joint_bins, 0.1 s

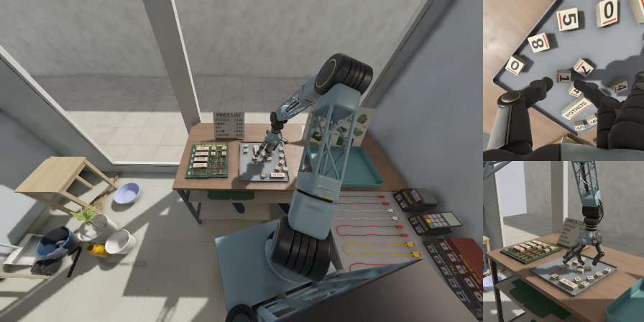R joints 38 52 23 99 -29 37 -117, 697 -246 56, -1 3 -100, -47 88 3, 39, tips 0 -32 176, 30 125 157, 0 30 178, -30 124 157. Torso joints 562. Camera 12 181 908, 60 -18 -78, -29 -96 0

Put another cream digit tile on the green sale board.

127 130 127 128 127 126 129 65 128 128 128 128 128 128 128 128 128 128 128 128 128
